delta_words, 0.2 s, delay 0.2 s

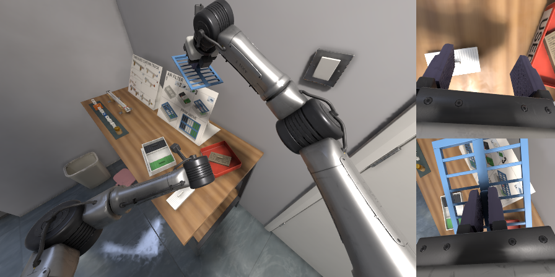R -44 165 541, -33 67 66, 89 -1 45, 11. L -77 481 281, -30 83 47, 84 0 54, 80. Base. Camera 1390, 0 72 70, 100 0 0

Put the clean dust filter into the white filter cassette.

R right 0 close 11 L left 41 near 43 ccw 16 B500500500
